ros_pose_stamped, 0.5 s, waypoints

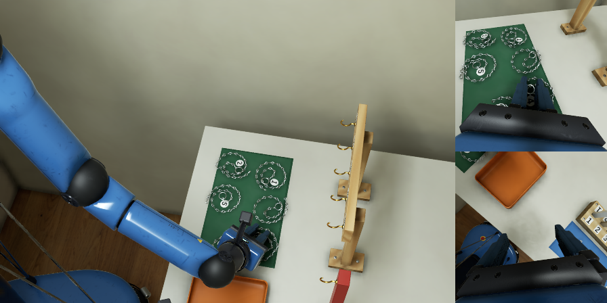R 464 4 99, 31 24 -92, 88 -44 18, 94. L 542 337 30, 12 75 -65, 97 -23 -8, 19. Camera 758 -260 1422, -22 48 -85, 93 38 -3
right_pose: {position: {x: 0.4640, y: 0.0045, z: 0.0993}, orientation: {x: -0.824, y: -0.531, z: -0.198, w: 0.018}}
right_gripper: {position: 0.0940}
left_pose: {position: {x: 0.5421, y: 0.3366, z: 0.0300}, orientation: {x: -0.724, y: -0.550, z: -0.303, w: 0.286}}
left_gripper: {position: 0.0190}

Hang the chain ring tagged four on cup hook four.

right_pose: {position: {x: 0.4638, y: 0.0043, z: 0.0995}, orientation: {x: -0.824, y: -0.531, z: -0.198, w: 0.018}}
left_pose: {position: {x: 0.5582, y: 0.3418, z: 0.2087}, orientation: {x: -0.793, y: -0.433, z: -0.376, w: 0.206}}
left_gripper: {position: 0.0165}
